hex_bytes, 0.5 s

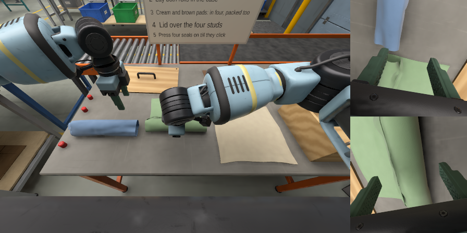R 6 399 273, 1 90 43, 0 43 -90, 90. L -191 332 329, 0 100 1, 0 -1 100, 61. Base. Head 0 53. Camera 477, 0 80 60, 100 0 0

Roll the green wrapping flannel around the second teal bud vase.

7D582184787980380428A8057FC80180080080071B800800800800800
